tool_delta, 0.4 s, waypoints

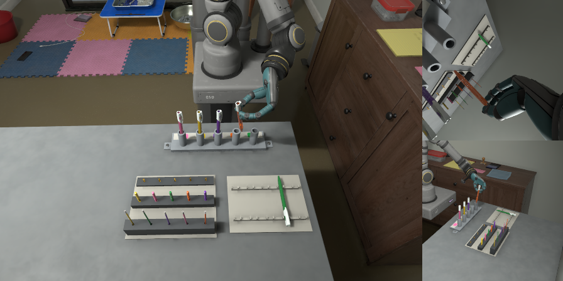R 63 427 420, -89 25 -38, 43 17 -89, 7, tips 13 29 105, 20 49 105, 5 48 105. Base. Camera 602, -1 79 62, 100 2 0

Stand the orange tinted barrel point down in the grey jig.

R512471485520475520493t501505498i499499499m501498499 B500500500
